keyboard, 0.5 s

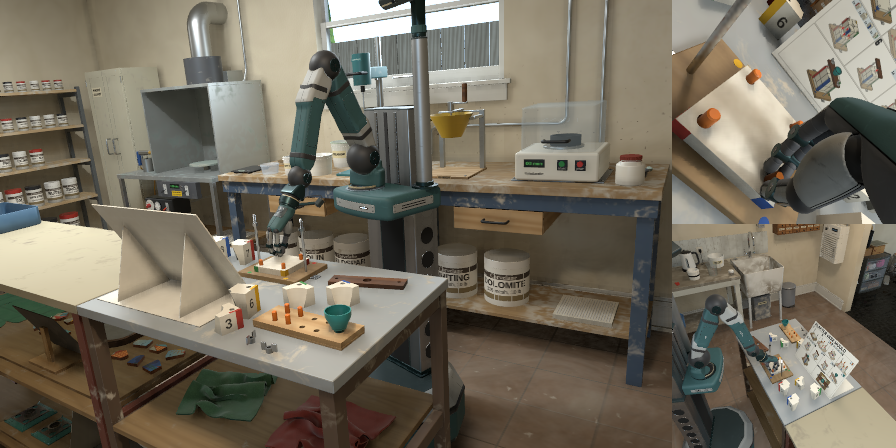R -211 477 1521, -12 99 9, -57 1 -82, 7, tips 15 34 125, 24 54 125, 7 58 126. Base. Camera 1346, -2 26 97, 100 8 0

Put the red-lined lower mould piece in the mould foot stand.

> z13 thumb 0 -3 0 index 0 8 0 middle 0 5 0
